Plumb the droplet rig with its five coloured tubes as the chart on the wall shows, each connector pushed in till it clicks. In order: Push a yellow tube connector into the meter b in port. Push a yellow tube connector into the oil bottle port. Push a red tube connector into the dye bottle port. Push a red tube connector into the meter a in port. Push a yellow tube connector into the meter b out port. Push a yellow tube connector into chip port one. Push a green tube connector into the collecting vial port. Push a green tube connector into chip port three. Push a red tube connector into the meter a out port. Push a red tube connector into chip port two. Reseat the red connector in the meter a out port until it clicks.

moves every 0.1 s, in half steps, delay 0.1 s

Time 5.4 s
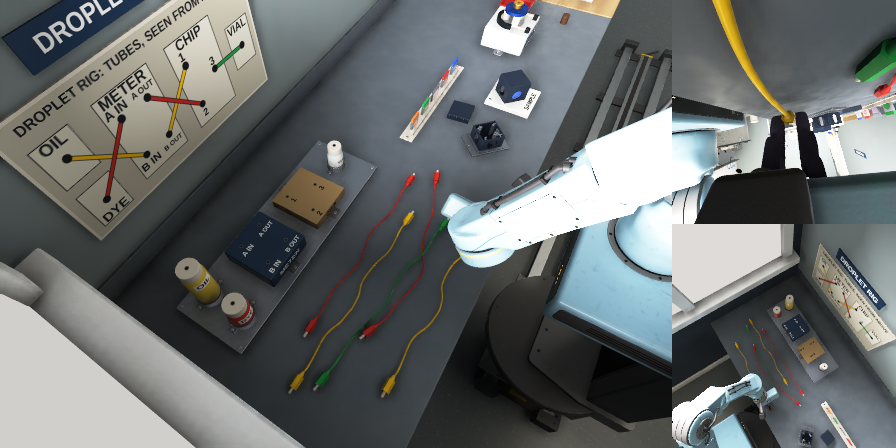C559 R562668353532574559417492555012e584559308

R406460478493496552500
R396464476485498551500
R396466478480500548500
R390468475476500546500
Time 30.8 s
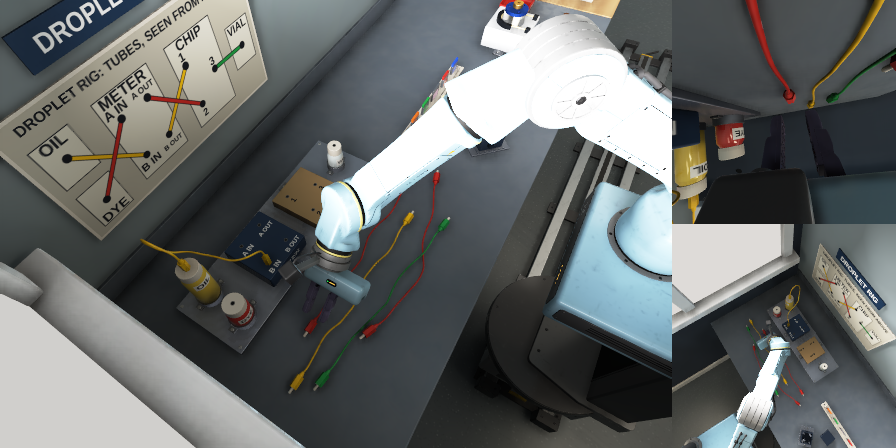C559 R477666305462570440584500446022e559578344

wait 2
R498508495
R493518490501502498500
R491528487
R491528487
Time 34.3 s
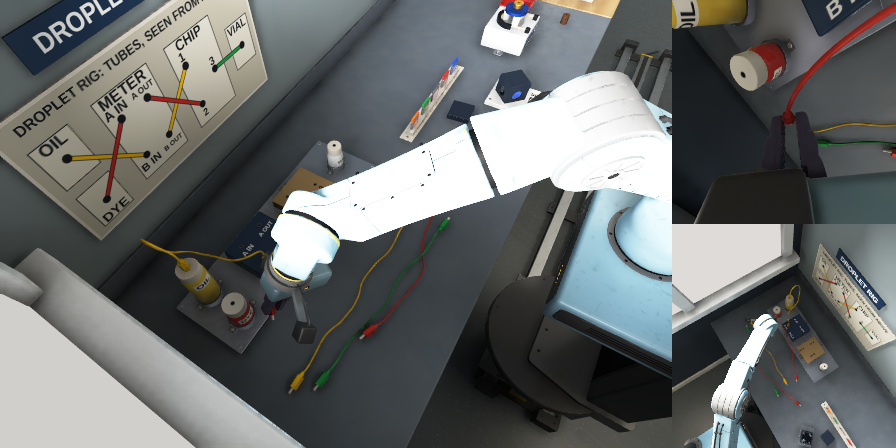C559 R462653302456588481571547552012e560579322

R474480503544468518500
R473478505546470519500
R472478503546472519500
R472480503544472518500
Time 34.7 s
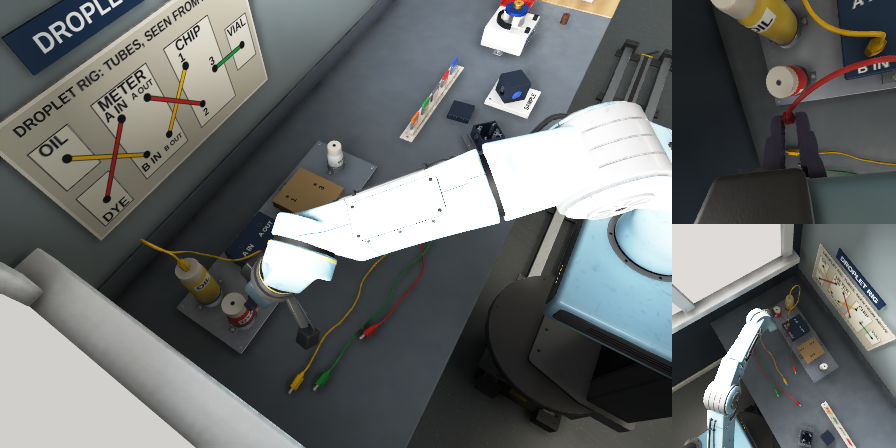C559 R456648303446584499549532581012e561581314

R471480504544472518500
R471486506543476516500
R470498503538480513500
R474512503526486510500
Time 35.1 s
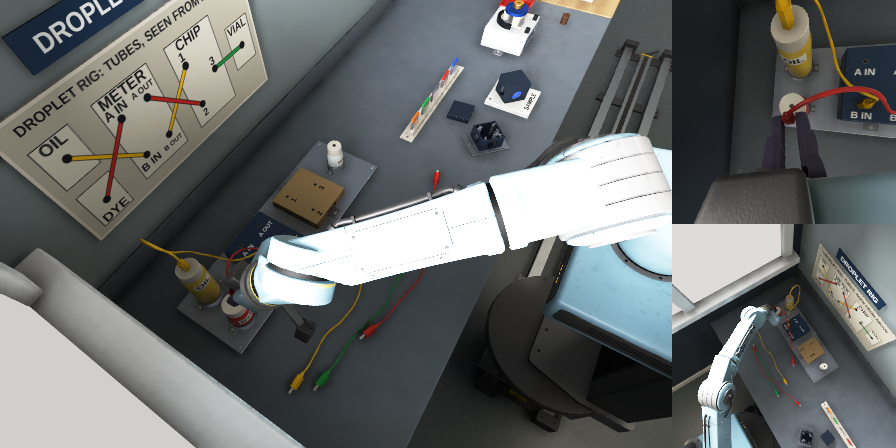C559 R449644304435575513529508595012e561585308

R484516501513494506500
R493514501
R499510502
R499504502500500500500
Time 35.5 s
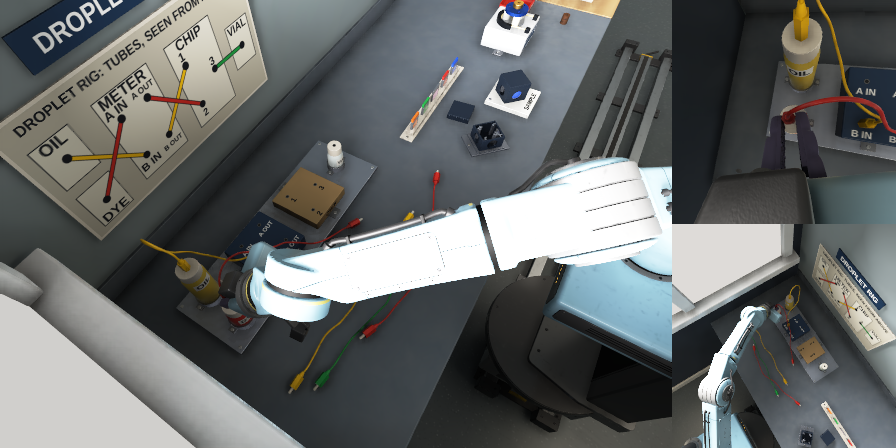C559 R446647304432571517524500597012e560590305

hold
hold
hold
hold
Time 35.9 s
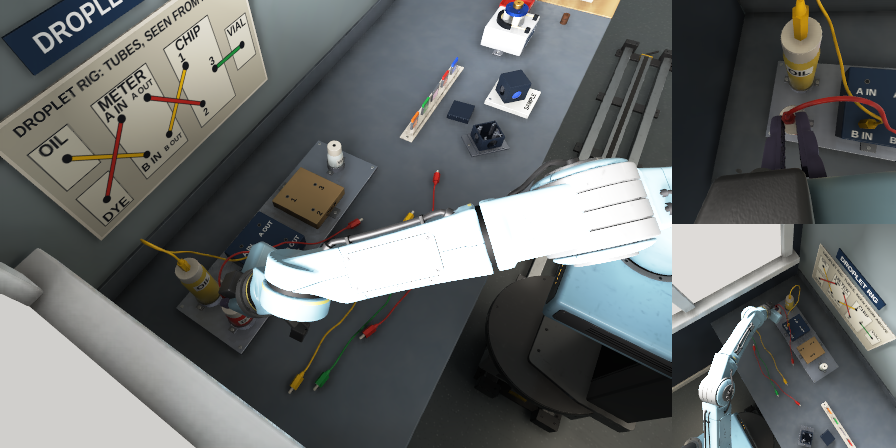C559 R446648304432571517524500597012e559590305

hold
hold
hold
hold
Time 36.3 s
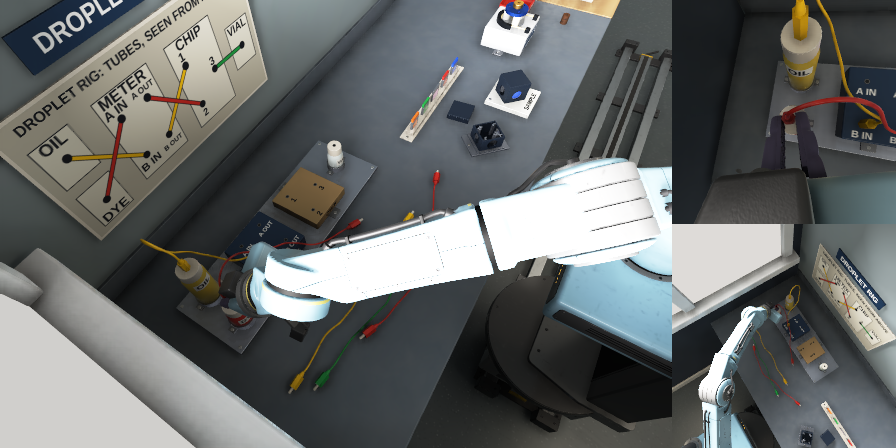C559 R446648304432571517524500597012e559590305

hold
hold
hold
hold
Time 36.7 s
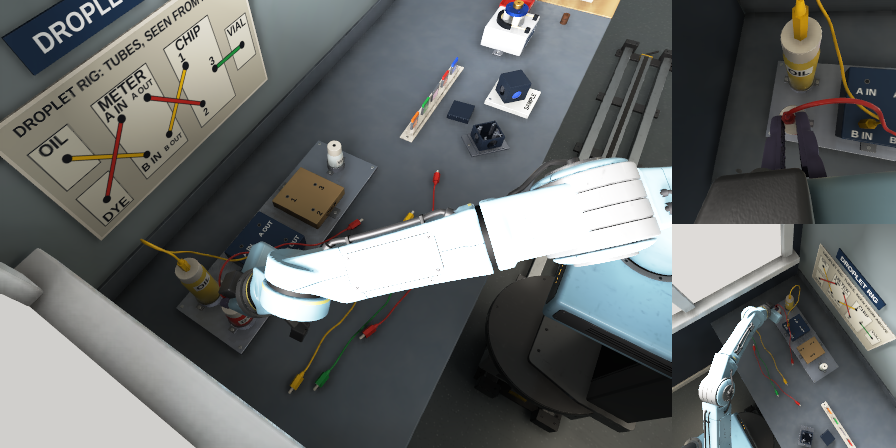C559 R446648304432571517524500597012e559590305

hold
hold
hold
hold
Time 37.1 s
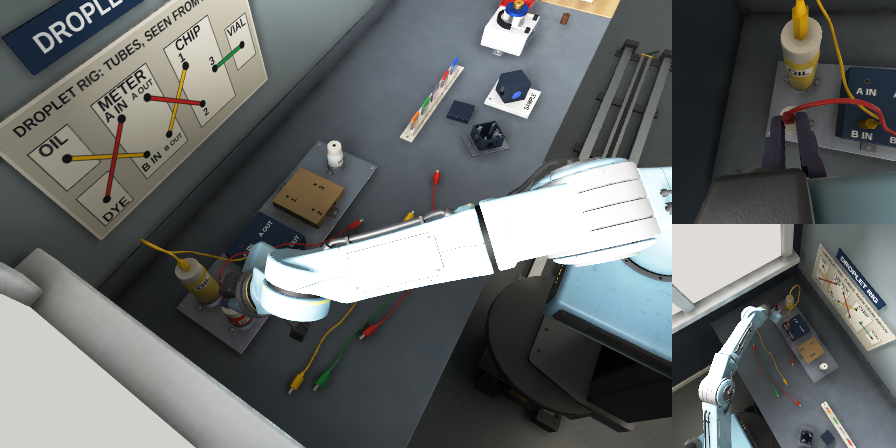C559 R446648304432571517524500597012e559590305

hold
hold
hold
hold
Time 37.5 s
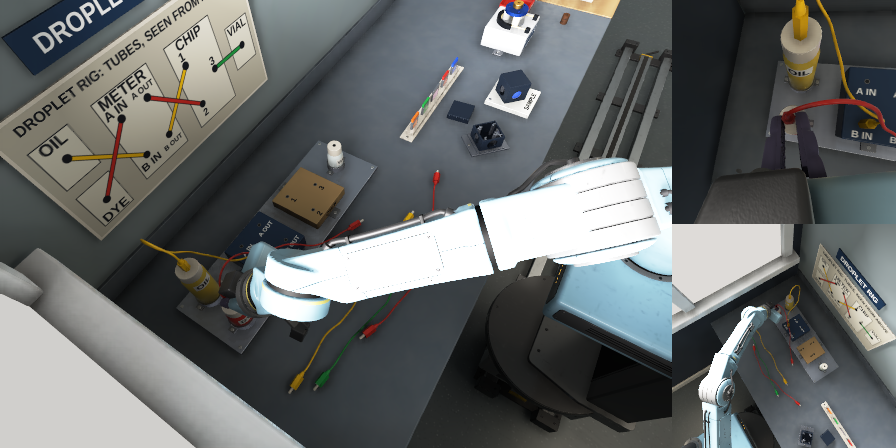C559 R446648304432571517524500597012e559590305

hold
hold
hold
hold
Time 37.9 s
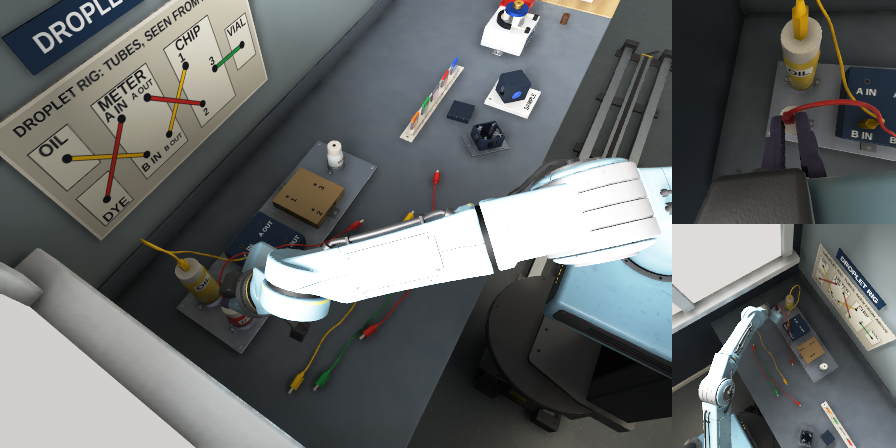C559 R446648304432571517524500597012e559590305

R500504500
R502510501
R502514501
R500516500
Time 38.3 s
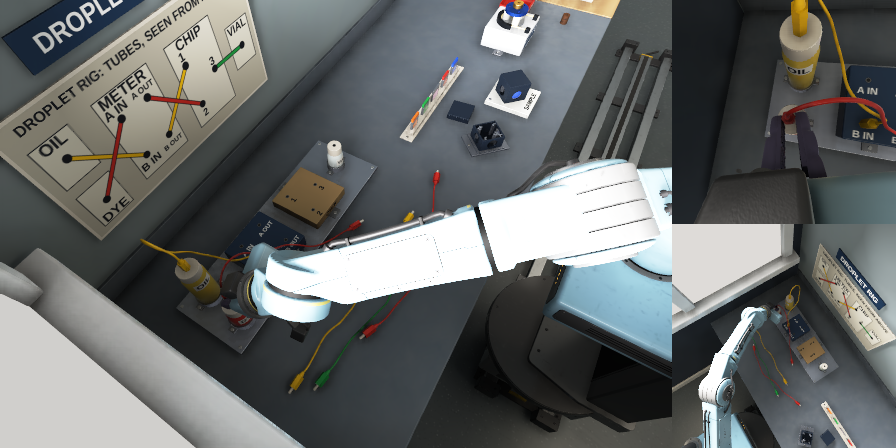C559 R446649304432571517524500597012e559590305

R500518500
R500518500
R500516500
R500518500
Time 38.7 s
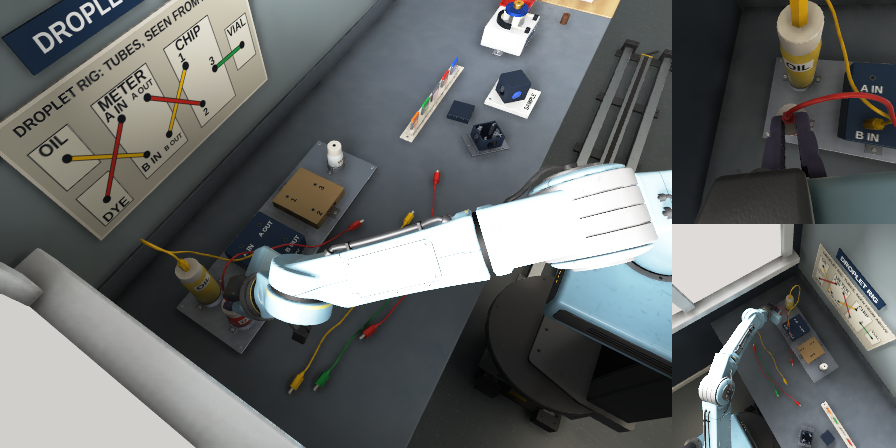C559 R446651304431571517524500597012e559591304

hold
hold
R500526500499500493500
R500538500500500491500
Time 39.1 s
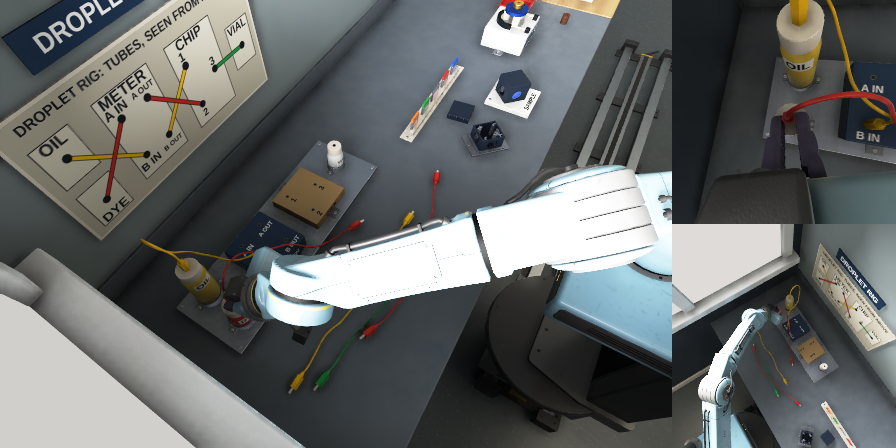C559 R446652304431570517524500597012e559591304

R498546499498500490500
R498550499498502490500
R499546502
R500544500
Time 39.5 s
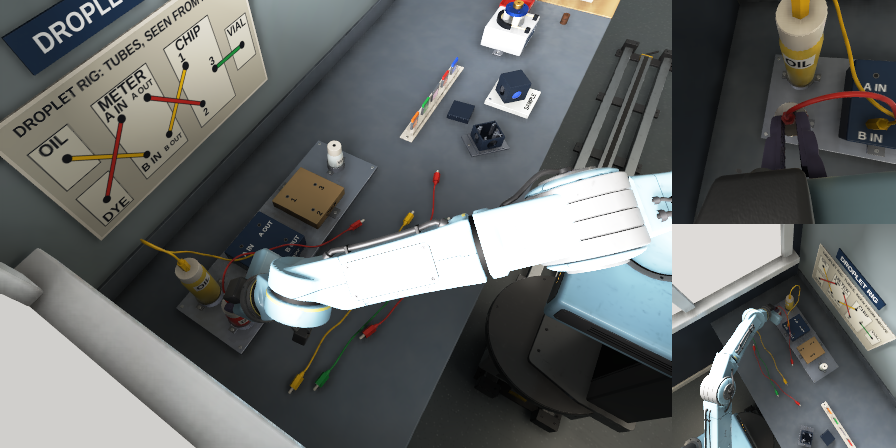C559 R446653304432571517524499597012e558593304

R500530500499500493500
R500514500498500495500
R500504500499500497500
R500496500
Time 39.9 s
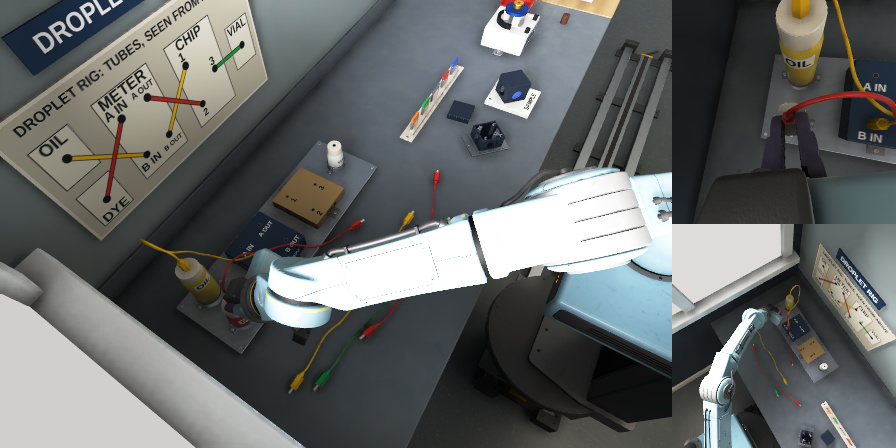C559 R446653304432571517524499597012e558593304

R500494500
hold
hold
R501496498499500502510
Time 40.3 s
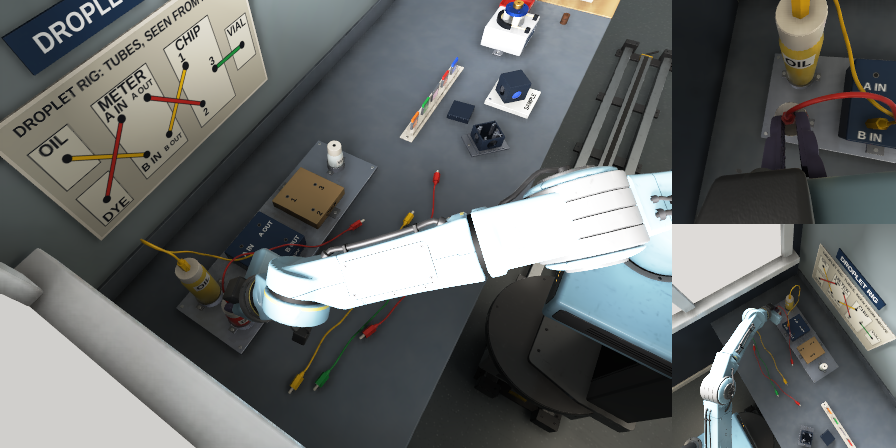C559 R446653304433572517524499597012e558592304

R499496497
hold
R501504498
R508496497
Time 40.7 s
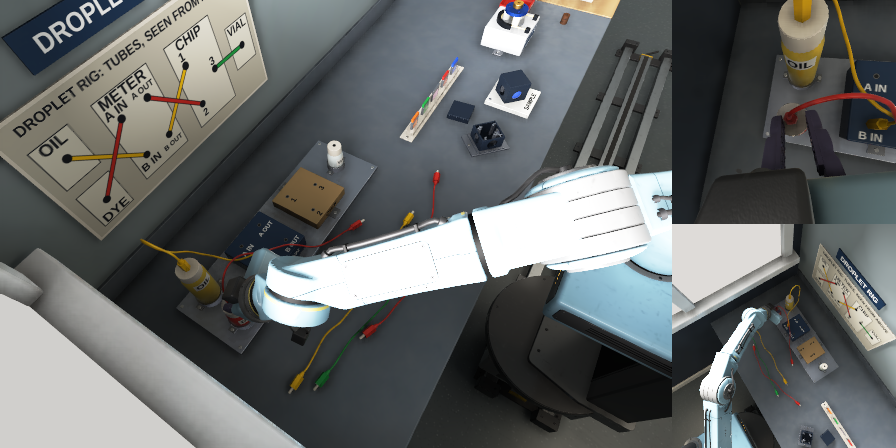C559 R446652304432572517524500597022e558592304

R518484500503500499500
R532474508509500491500
R543470518517500482500
R550474530528498469500
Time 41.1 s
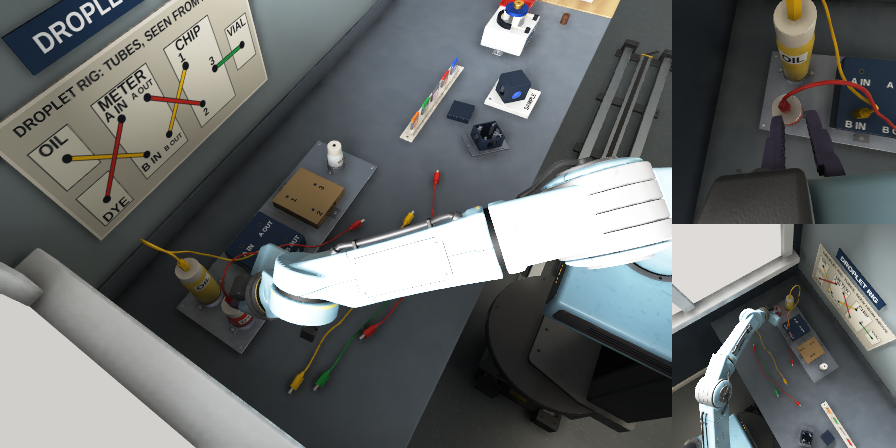C559 R451648305436574520524494597022e561588303

R555482539535496459500
R559490549533492449500
R562494556528488445500
R563500563523486442500
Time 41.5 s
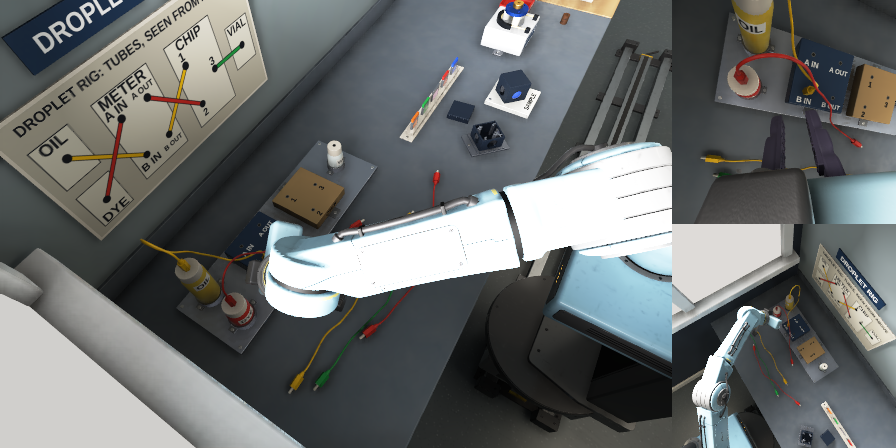C559 R463645314460584536513466593022e563584304

R565506564518484442500
R562510566515482443500
R561514564512482446500
R560522565508482444500
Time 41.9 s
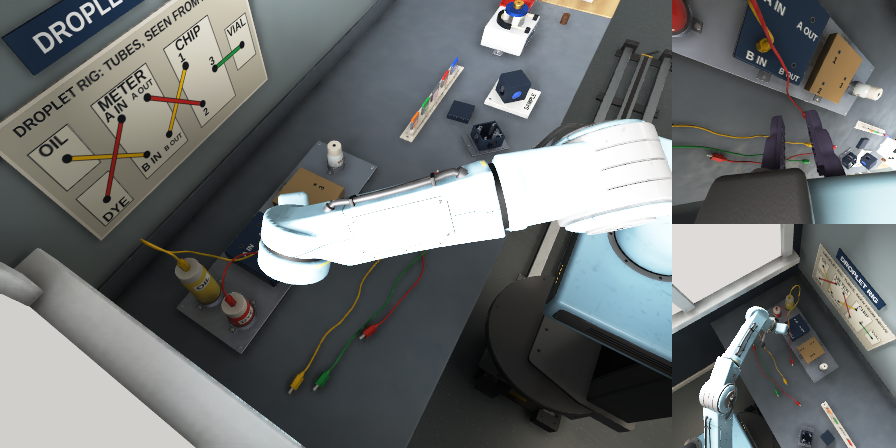C559 R477646328491589545484454587022e561583310

R559530563507482442500
R554538558504484440500
R548542549500486438500
R540546541493490439500
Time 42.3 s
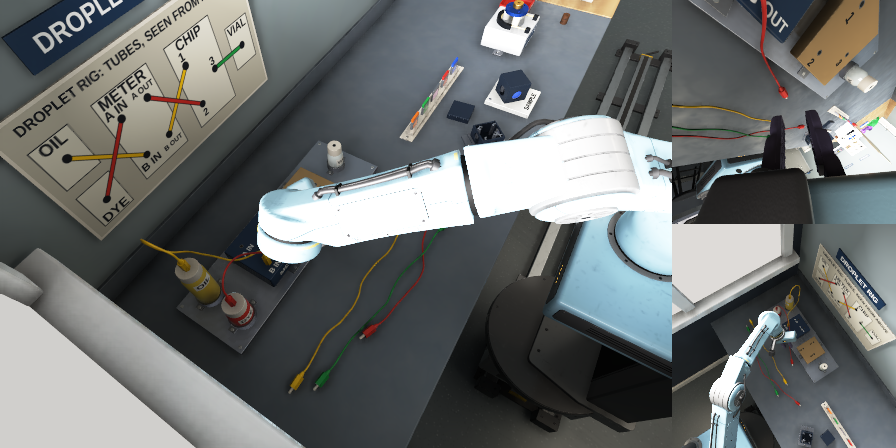C559 R489652341522584549456464582022e557586316

R533550533488494441500
R526548525483496450500
R518544517483498461500
R513532510489498475500
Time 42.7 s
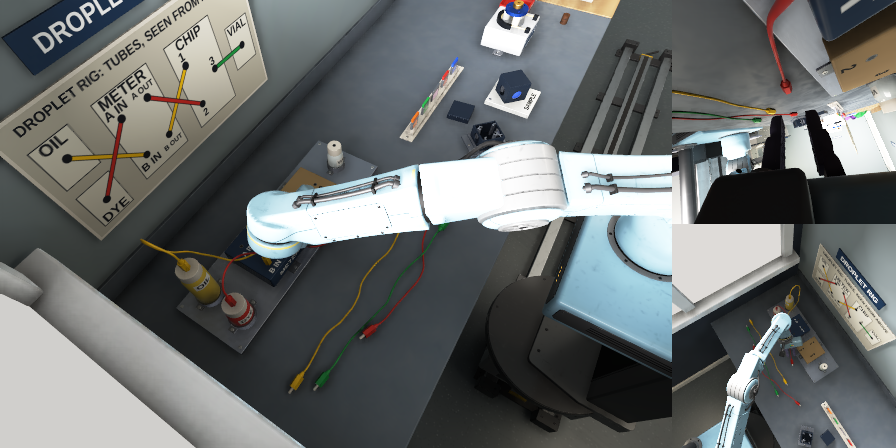C559 R496662347552574543443492582022e549602322

R506522505494500489500
R504508500
hold
R500500500
